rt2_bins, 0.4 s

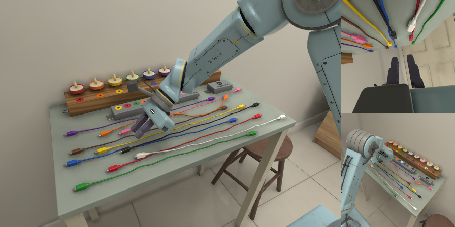R 520 295 864, -4 77 -64, -100 -5 0, 18. Base. Camera 91 419 1244, 71 -38 -60, -45 -89 2

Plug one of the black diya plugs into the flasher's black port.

0 137 128 110 128 127 130 192 128 128 128
